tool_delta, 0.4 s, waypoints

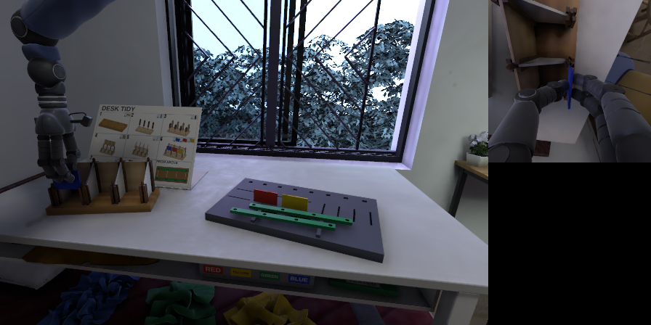R -483 252 657, 2 100 -7, 8 -7 -99, 0, tips 0 -11 177, 15 11 178, -15 11 178. Base. Camera 367, 0 31 95, 100 -1 0

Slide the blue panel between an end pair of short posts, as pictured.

R500500504t500505498i500496499m500496498 B500500500
